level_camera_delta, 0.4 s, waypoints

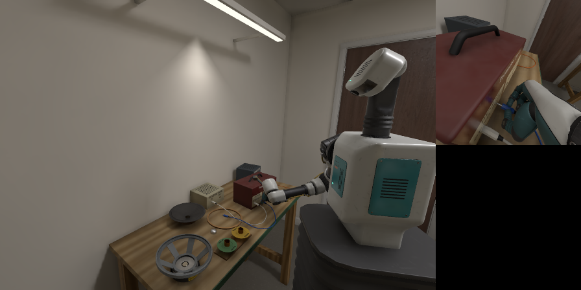R 284 618 1123, -29 92 26, 68 0 74, 0, tips 17 35 107, 19 55 108, 6 45 63, -10 43 56, -22 42 51. Base. Camera 646, 0 22 98, 100 0 0

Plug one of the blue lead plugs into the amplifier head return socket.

R503502499500500500501t503511496i503487490m500500500r499500501l501500500 B500500500
